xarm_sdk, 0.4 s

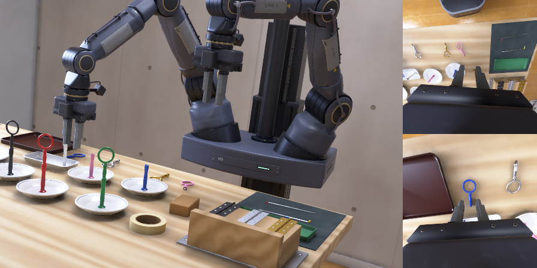R 504 -400 843, 1 -1 -100, 16 99 -1, 26. L 517 -9 1032, 0 0 -100, 26 96 0, 25. Camera 1753 424 1223, -92 -34 -21, -36 92 12
right.set_servo_cartesian([503.7, -400.0, 843.3, -179.5, 0.6, 171.1])
right.set_gripper_position(201)
left.set_servo_cartesian([517.2, -8.7, 1031.8, 179.8, 0.1, 164.7])
left.set_gripper_position(192)

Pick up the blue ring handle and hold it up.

right.set_servo_cartesian([505.1, -400.3, 814.2, -179.5, 0.6, 171.0])
right.set_gripper_position(170)
left.set_servo_cartesian([517.4, -8.8, 1031.7, 179.8, 0.2, 164.7])
